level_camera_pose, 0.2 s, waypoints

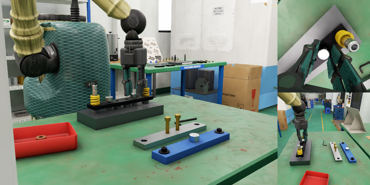R -17 185 973, 0 100 -1, 94 -1 -33, 28. Base. Camera 1125, 0 19 98, 100 0 0
R496546493500600499594499467028 B500500500

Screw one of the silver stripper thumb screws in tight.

R496547493501600500599499513036
